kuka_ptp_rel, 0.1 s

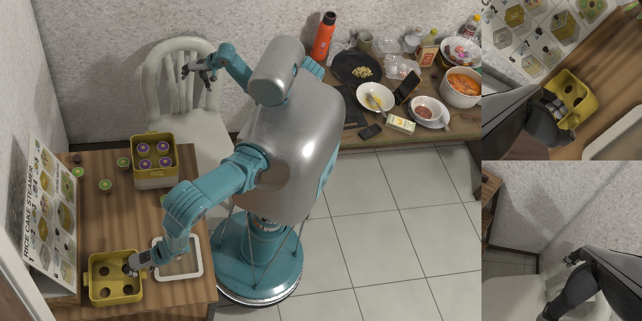R joints 29 13 -13 127 9 -108 19, 480 -200 132, 0 0 -100, 100 0 0, 96, tips 15 -12 123, 21 106 124, 4 106 125. L joints -3 126 -67 132 155 39 -16, 235 542 66, 0 0 -100, -78 -62 0, 33, tips 15 -23 124, 24 -71 125, 6 -70 125. Torso joints 290. Base. Camera -186 1049 1624, 18 -55 -81, -88 -46 12

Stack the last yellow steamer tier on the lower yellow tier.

L: PTP_REL {A1 -0.23, A2 -0.35, A3 0.21, A4 -0.05, A5 0.19, A6 0.30, A7 -0.25}
L: GRIP(25.6)
L: SET_middle({middle_x 0.0, middle_y 1.2, middle_z 0.0})
